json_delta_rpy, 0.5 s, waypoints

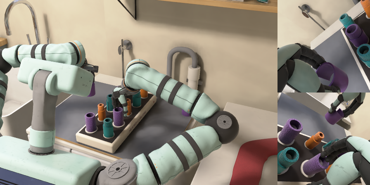R 452 -86 993, -4 2 -100, 62 78 -1, 55, tips 13 5 105, 17 73 106, 4 73 105. L 529 78 1016, 0 0 -100, -98 -21 0, 39, tips 13 -13 104, 17 -65 105, 3 -65 105. Base. Camera -369 -474 1591, 81 31 -50, 36 -93 -1

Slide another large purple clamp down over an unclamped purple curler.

{"right": {"position": {"x": 95.4, "y": -73.0, "z": -1.8}, "rotation": {"roll": -0.6, "pitch": -1.1, "yaw": -18.3}, "thumb": {"thumb_x": 0.2, "thumb_y": 0.3, "thumb_z": 0.1}, "index": {"index_x": 0.0, "index_y": 0.9, "index_z": -0.1}, "middle": {"middle_x": 0.1, "middle_y": 0.6, "middle_z": 0.0}}, "left": {"position": {"x": -34.1, "y": -108.9, "z": 4.4}, "rotation": {"roll": -0.1, "pitch": -0.3, "yaw": -8.7}, "grip": 0.30, "thumb": {"thumb_x": 0.1, "thumb_y": -10.1, "thumb_z": -0.9}, "index": {"index_x": -0.1, "index_y": 7.7, "index_z": -0.7}, "middle": {"middle_x": 0.9, "middle_y": 4.3, "middle_z": -0.9}}}
